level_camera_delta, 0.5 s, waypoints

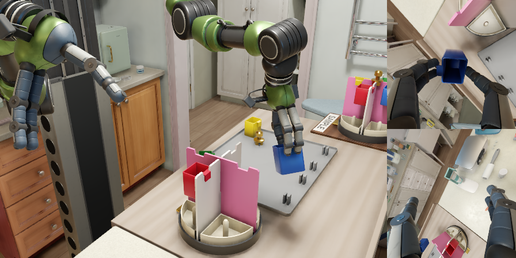R -171 186 442, 36 73 -59, -90 44 -1, 126, tips 0 -75 146, 12 74 147, -12 74 147. L 201 385 715, 15 93 -35, -9 36 93, 47, tips 0 32 145, 12 -32 147, -12 -32 147. Base. Camera 629, -1 43 90, 100 3 0

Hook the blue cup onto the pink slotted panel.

R500500500 L470468455487431519485t500485496i500514497m500514497 B500500500
